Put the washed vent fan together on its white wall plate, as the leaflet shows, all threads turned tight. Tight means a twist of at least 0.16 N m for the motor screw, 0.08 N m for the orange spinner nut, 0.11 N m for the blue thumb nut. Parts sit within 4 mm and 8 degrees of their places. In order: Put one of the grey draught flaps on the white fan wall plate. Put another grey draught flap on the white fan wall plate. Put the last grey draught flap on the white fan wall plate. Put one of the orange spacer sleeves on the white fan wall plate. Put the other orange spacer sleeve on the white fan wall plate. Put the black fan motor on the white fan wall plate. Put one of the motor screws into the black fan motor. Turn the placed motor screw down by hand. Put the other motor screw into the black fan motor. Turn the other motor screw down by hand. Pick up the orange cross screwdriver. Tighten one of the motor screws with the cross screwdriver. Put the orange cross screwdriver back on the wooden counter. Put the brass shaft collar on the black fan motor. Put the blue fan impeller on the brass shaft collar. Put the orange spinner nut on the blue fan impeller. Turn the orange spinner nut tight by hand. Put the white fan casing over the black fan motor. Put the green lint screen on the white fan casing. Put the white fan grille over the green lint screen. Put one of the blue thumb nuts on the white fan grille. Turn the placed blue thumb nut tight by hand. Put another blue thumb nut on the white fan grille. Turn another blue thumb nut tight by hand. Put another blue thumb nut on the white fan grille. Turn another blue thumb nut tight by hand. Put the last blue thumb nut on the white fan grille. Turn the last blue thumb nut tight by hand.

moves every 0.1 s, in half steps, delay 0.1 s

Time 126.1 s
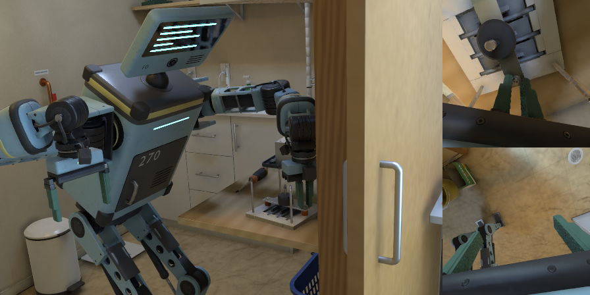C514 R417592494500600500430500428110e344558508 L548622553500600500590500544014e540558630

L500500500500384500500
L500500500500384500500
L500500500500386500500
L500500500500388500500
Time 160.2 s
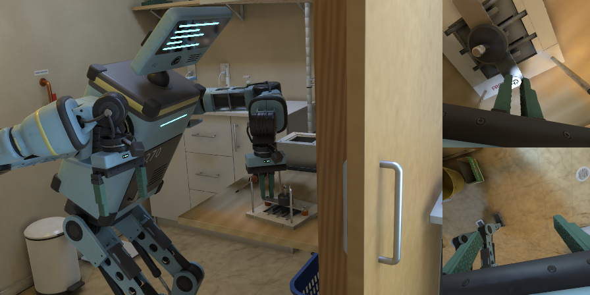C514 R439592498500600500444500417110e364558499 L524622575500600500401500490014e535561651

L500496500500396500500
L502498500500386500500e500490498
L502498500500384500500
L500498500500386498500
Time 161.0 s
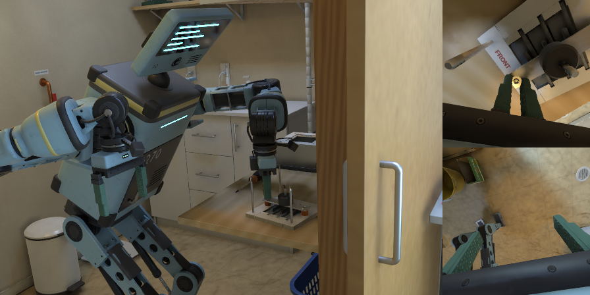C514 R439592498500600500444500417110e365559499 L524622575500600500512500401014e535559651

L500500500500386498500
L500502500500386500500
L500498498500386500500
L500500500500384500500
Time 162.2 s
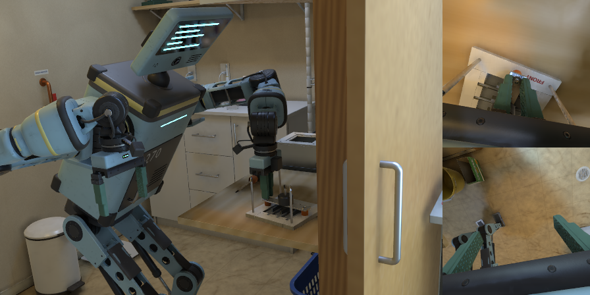C514 R439592498500600500444500417110e365559499 L524622575500600500537500593014e533551650

L500500500500386500500
L500502500500386500500
L500504500500386500500
L500502500500384500500
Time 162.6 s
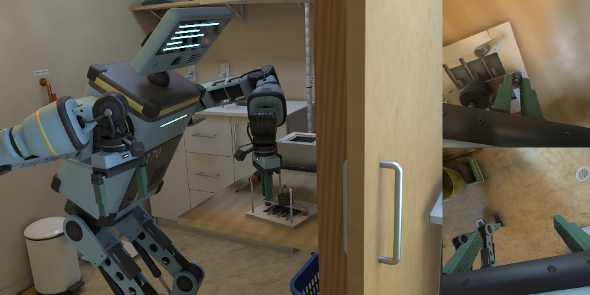C514 R439592498500600500444500417110e365559499 L524622575500600500455500589014e532548650

L500500500500412500486e492480494
L500500500500456500500
hold
hold
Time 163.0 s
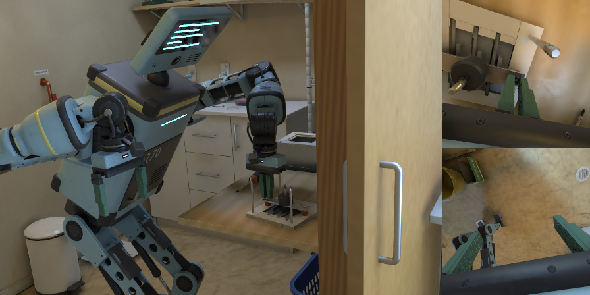C514 R439592498500600500444500417110e364558499 L524622575500600500423500564007e531545649

L500500500500526500500
L500502500500572500500
L500502500500604500500
L500502500500614500500
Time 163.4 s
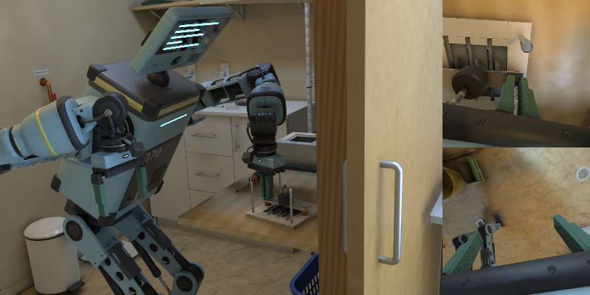C514 R439592498500600500444500417110e364558499 L524622575500600500449500586007e532547649

L500502500500614502500
L500502500500614500500
L500502500500614500500
L500502500500614500500
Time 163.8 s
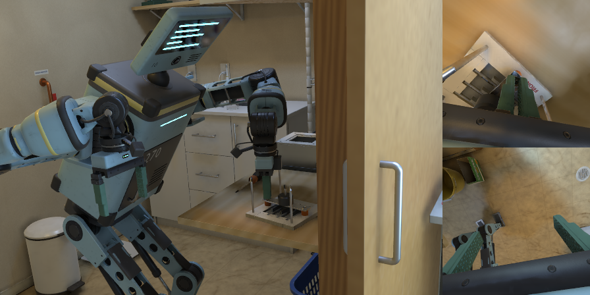C514 R439592498500600500444500417110e364558499 L524622575500600500540500592007e533552650

L500502500500614502500
L500502500500616502500
L500502498500616500500e501510498
Re500500500 L500502498500614500500
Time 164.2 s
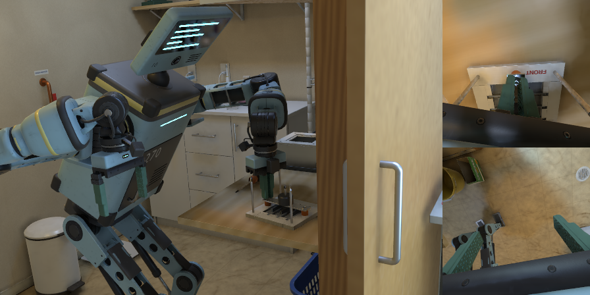C514 R439592498500600500444500417110e364558499 L524622575500600500591500541007e534554651

L500502498500616500500
L500502500500616502500
L500502500500614502500
L500502498500614502500
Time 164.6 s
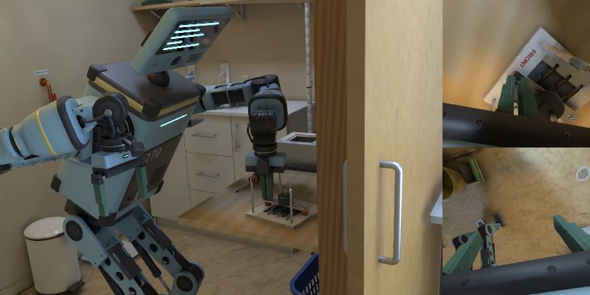C514 R439592498500600500444500417110e364558499 L524622575500600500586500449007e534557651

L500502498500614502500
L500502498499614502500
L500502500499614502500e502506501
Re500500500 L498502500500616502500
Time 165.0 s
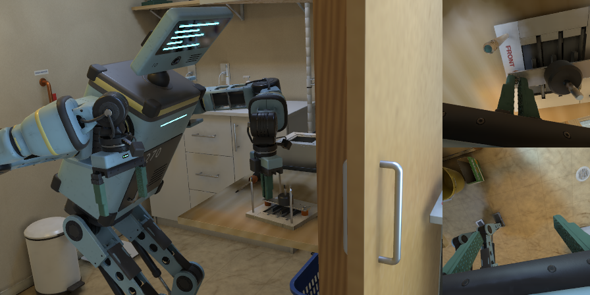C514 R439592498500600500444500417110e364558499 L524622575500600500530500405007e534559651

L498502500500616500500
L498502500500614500500
L498502500500616502500
L498502500502614501500
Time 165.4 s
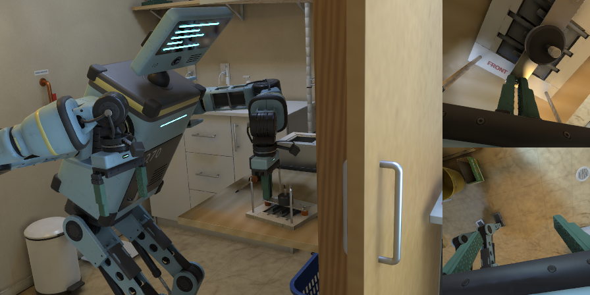C514 R439592498500600500444500417110e364558499 L524622575500600500439500421007e535560651

L498502500500614502500
L498502500500614502500
L498502500500590500500
L498502500500544500500
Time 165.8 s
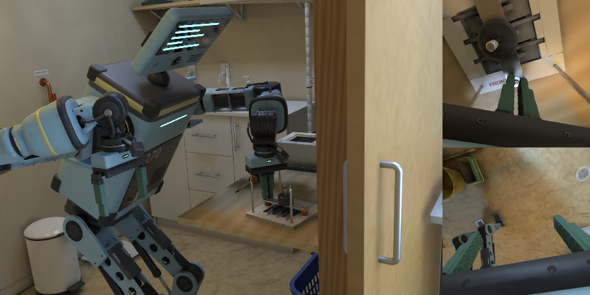C514 R439592498500600500444500417110e364558499 L524622575500600500402500481007e535561651

hold
hold
L498502500502500500510
L498502500502500500507
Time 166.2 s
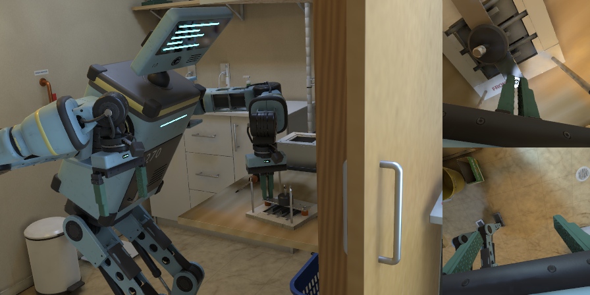C514 R439592498500600500444500417110e364558499 L524622575500600500400500492011e535562651

hold
hold
L502502500500490500500
L502500500500452500500e500494498
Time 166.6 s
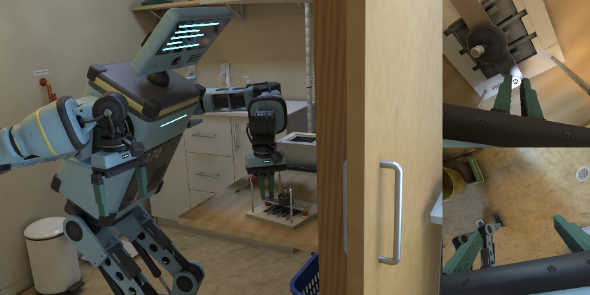C514 R439592498500600500444500417110e364558499 L524622575500600500400500491014e535562651

L500498500500410500500
L500496500500390500500
L502496500500384498500
L502500500500386498500e499486502
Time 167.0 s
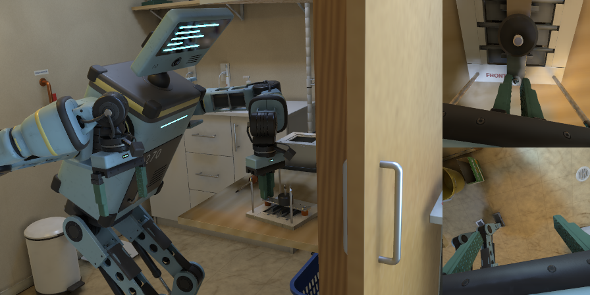C514 R439592498500600500444500417110e365559499 L524622575500600501426500433014e535561651

L500500500500386500500
L500500500500386500500
L500502500500386498500
L500500498500386498500
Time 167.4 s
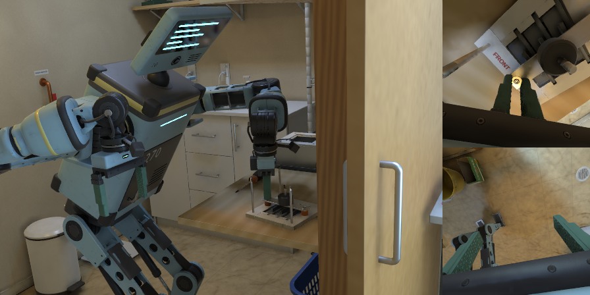C514 R439592498500600500444500417110e364558499 L524622575500600500501500400014e534559651

L500500500500384500500
L500500500500386500500e499486502
L500500500500386498500
L500498500500386498500
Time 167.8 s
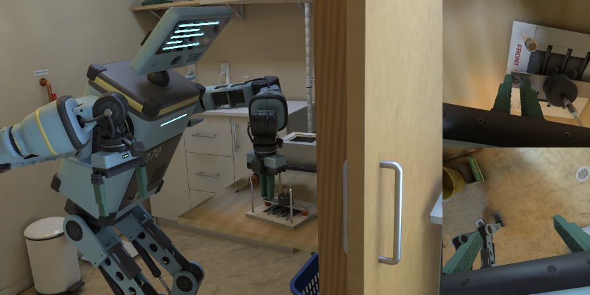C514 R439592498500600500444500417110e364558499 L524622575500600500576500435014e534557651

L500500500500386500500
L500500500500386500500
L500500500500386500500e498484499
L500500500500386498500
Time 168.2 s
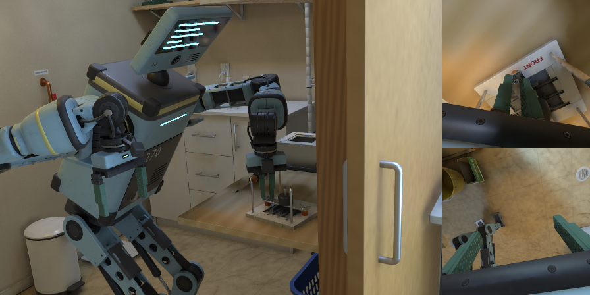C514 R439592498500600500444500417110e364558499 L524622575500600500599500514014e534555651

L500498500501386498500
L500498500500386500500
L500500500500386500500
L500502502500386500500
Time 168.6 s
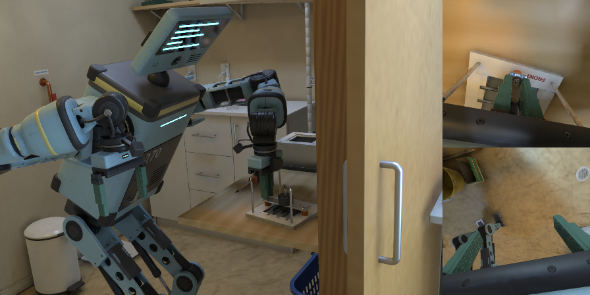C514 R439592498500600500444500417110e364558499 L524622575500600500547500589014e533552650

L500500500500386500500e495484497
L500500500500386498500
L500502500502386500500
L500502500500386500500
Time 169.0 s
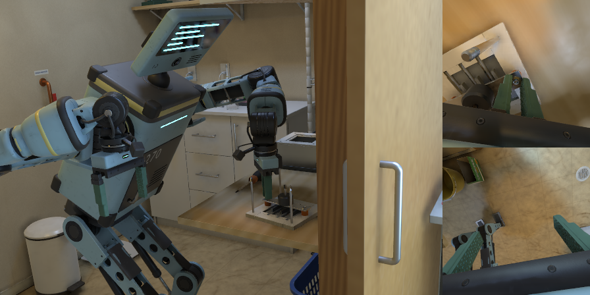C514 R439592498500600500444500417110e365559499 L524622575500600500475500597014e532549650

L500502500500392500486
L500500500500432500500
L500500500500474500500
hold
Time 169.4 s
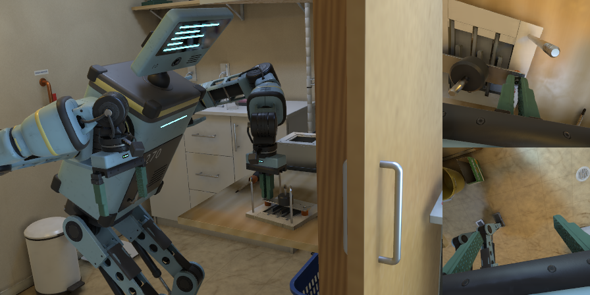C514 R439592498500600500444500417110e365559499 L524622575500600500423500564008e531547649

L500500500500508500500
L500502500500548500500e500500498
L500502500500590500500
L500502500500610500500
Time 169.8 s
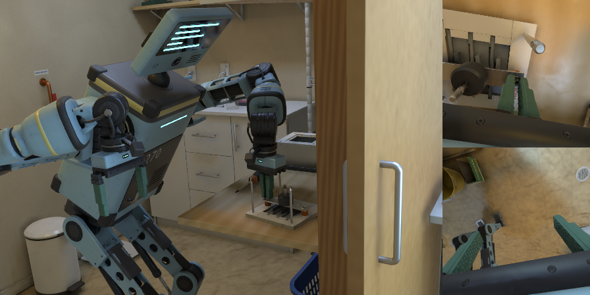C514 R439592498500600500444500417110e364559499 L524622575500600500448500586007e532547649

L500502500500614500500
L500502500500616500500
L500502500500616502500
L500502500500614502500
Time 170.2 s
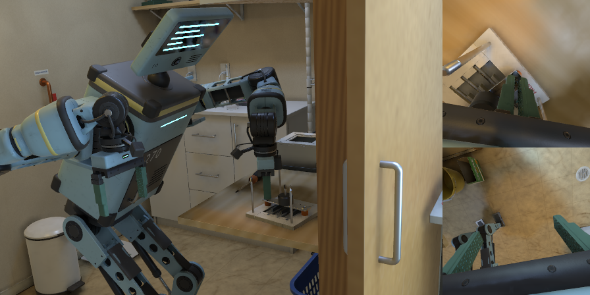C514 R439592498500600500444500417110e364559499 L524622575500600500530500595007e533551650

L500502500500614500500
L500502500500614500500e502510501
L500502500500614502500
L500502500500614502500
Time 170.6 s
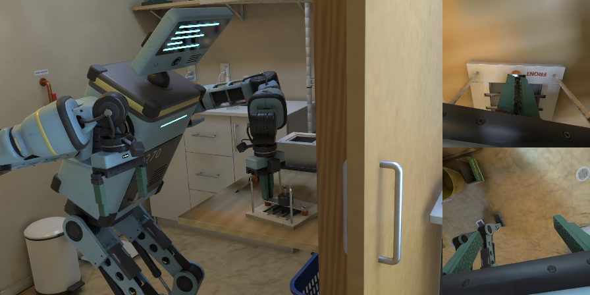C514 R439592498500600500444500417110e364559499 L524622575500600500587500550007e533553650

L500502500500614502500
L500502500499614502500
L500502500499614502500e503510503
L500502500500614502500
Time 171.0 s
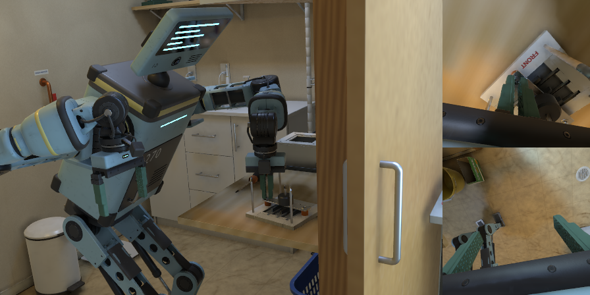C514 R439592498500600500444500417110e364559499 L524622575500600500595500469007e534556651

L500502500500614500500
L500502500500616500500
L500502500500614502500
L500502500500614502500e500502500
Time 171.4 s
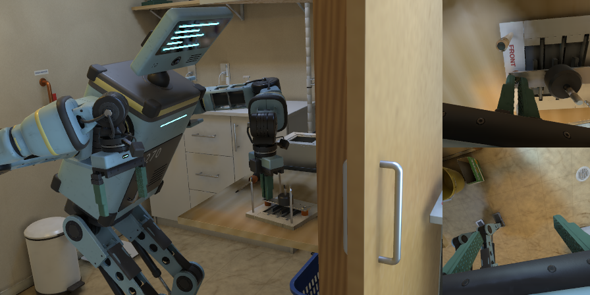C514 R439592498500600500444500417110e364558499 L524622575500600500529500404007e535559651

L500502500500614502500
L500502500500616500500
L500502500500614500500
L500502500500614502500
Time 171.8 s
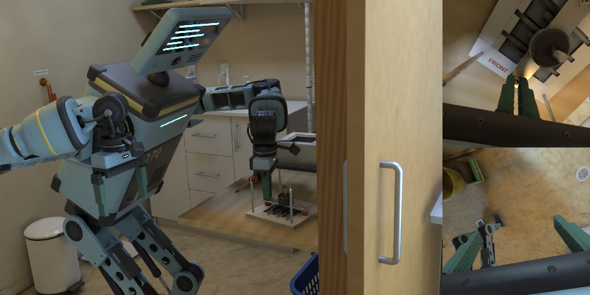C514 R439592498500600500444500417110e364558499 L524622575500600500448500414007e535560651

L500502500500616502500
L500502500500616500500
L500502500500608500500
L500502500500566500500
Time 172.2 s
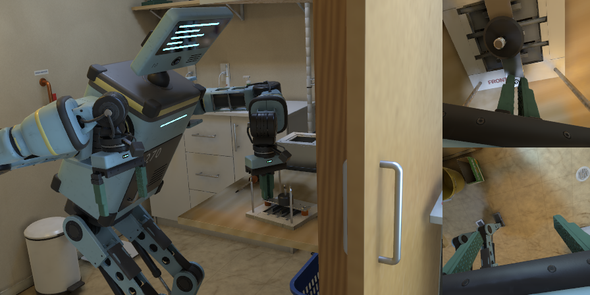C514 R439592498500600500444500417110e364558499 L524622575500600500402500481007e535562651

L500502500500524500500
hold
hold
L500502500500500500510
